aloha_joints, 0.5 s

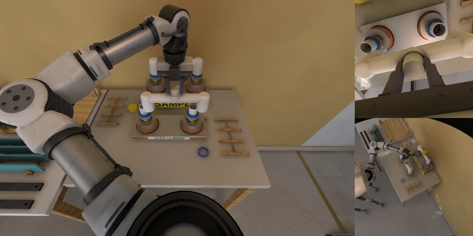R joints -64 105 74 106 -109 -101 129, 690 68 1068, 0 0 -100, 10 -100 0, 37. Torso joints 632. Base. Camera 247 9 1421, 66 8 -75, 11 -99 0
[-1.122, 1.835, 1.296, 1.850, -1.905, -1.754, 2.250, 0.34, 0.632, 0.000, 0.000, 0.000]

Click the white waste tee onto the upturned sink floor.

[-1.121, 1.816, 1.334, 1.746, -1.853, -1.758, 2.364, 0.25, 0.631, 0.000, 0.000, 0.000]
